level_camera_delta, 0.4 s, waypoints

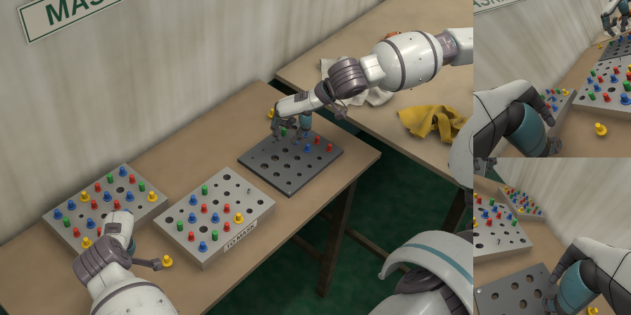R 158 1104 1144, -8 100 1, -98 -9 19, 11, tips 21 36 154, 23 80 155, 8 55 92. L -236 1086 752, -3 97 23, 13 24 -96, 11, tips 21 -36 153, 23 -80 155, 9 -54 93. Base. Camera 2031, 1 72 69, 100 -1 0

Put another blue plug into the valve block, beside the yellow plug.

R566535540499500497501t500500500i500500500m500500500 L500501500500500500501t500500500i500500500m500500500 B500500500
